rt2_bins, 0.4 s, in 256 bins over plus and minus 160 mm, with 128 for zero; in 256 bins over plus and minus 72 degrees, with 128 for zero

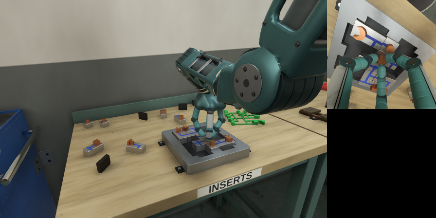R 491 -47 69, -1 2 -100, -9 100 3, 19, tips 0 -18 152, 16 9 152, -15 9 152. Base. Camera 15 224 366, 90 -24 -36, -27 -96 -5

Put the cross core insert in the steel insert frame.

0 122 98 148 127 128 118 204 128 122 128 133 131 128 123 130 128 128 128 128
